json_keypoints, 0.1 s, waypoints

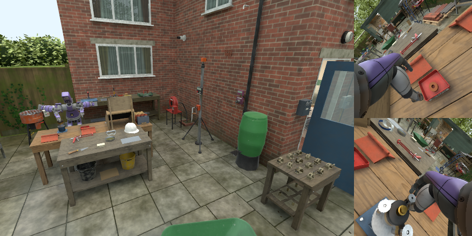R 555 -137 977, 1 -1 -100, 94 35 0, 28, tips 15 25 124, 24 68 125, 6 69 125, -10 40 65. L 495 231 1004, 3 9 -100, -100 -1 -3, 49, tips 15 -3 124, 15 -90 125, 6 -44 74, -10 -40 66. Base. Camera 4045 544 2097, -85 40 -34, 42 91 1
{"right": {"points": [553.9, -135.7, 1097.2, 532.2, -145.2, 977.1, 577.3, -128.3, 977.3], "thumb": [15.0, 25.3, 124.5], "index": [23.6, 68.5, 125.3], "middle": [6.1, 68.5, 124.9], "ring": [-10.1, 40.3, 64.9]}, "left": {"points": [491.1, 220.0, 1123.1, 459.9, 230.7, 1002.6, 529.4, 231.2, 1004.7], "thumb": [15.3, -2.5, 124.4], "index": [15.5, -90.4, 125.2], "middle": [6.5, -43.5, 74.3], "ring": [-10.3, -40.3, 66.1]}, "base": [0.0, 0.0, 0.000]}

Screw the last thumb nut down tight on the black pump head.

{"right": {"points": [555.7, -136.8, 1096.7, 541.4, -156.2, 976.7, 570.8, -117.7, 976.7], "thumb": [14.2, 24.9, 124.5], "index": [23.7, 67.9, 125.4], "middle": [6.0, 68.6, 124.9], "ring": [-10.1, 40.4, 65.2]}, "left": {"points": [491.0, 219.7, 1122.9, 460.0, 230.6, 1002.4, 529.4, 230.5, 1004.5], "thumb": [15.2, -2.6, 124.4], "index": [15.5, -90.6, 125.2], "middle": [6.4, -43.6, 74.3], "ring": [-10.3, -40.2, 66.2]}, "base": [0.3, -0.4, 0.000]}
